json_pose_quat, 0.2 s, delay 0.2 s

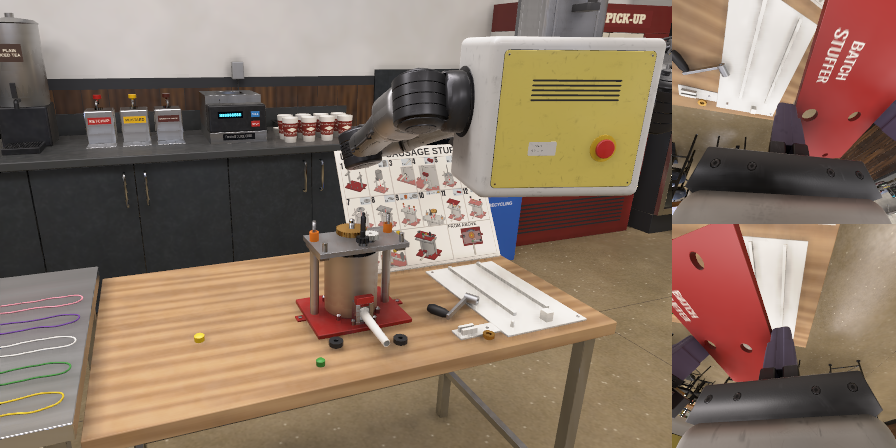R 412 -159 311, -11 19 -98, 48 -85 -22, 0. L 327 -36 309, 12 -20 -97, 49 -84 23, 0. Base. Camera -944 475 631, 94 -8 -33, -8 -100 1
{"right": {"position": [0.412, -0.159, 0.311], "rotation": [0.105, -0.961, -0.254, 0.029], "gripper": 0.000}, "left": {"position": [0.327, -0.036, 0.309], "rotation": [0.112, 0.959, 0.258, 0.030], "gripper": 0.000}, "base": [0.000, 0.000, 0.000]}

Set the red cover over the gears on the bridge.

{"right": {"position": [0.408, -0.153, 0.311], "rotation": [0.114, -0.960, -0.254, 0.030]}, "left": {"position": [0.330, -0.041, 0.312], "rotation": [0.124, 0.958, 0.257, 0.032]}, "base": [0.000, 0.000, 0.013]}
